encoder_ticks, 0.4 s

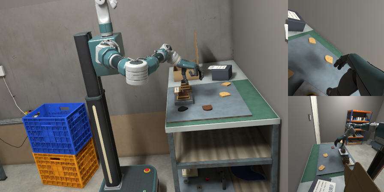R joints 77 57 -83 130 38 -75 74, 509 -119 979, 18 2 -98, 98 6 18, 61, tips 15 8 125, 23 84 126, 6 85 125, -10 39 65, -22 40 58. Torso joints 688. Camera 442 -1578 1458, -14 93 -35, 98 9 -15
2927,2701,1105,3530,2475,1191,2895,61,15,8,125,23,84,126,6,85,125,-10,39,65,-22,40,58,688

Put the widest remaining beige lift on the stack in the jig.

2885,2628,1072,3326,2347,1399,2826,61,15,8,125,23,85,126,6,85,125,-10,40,65,-21,40,59,688
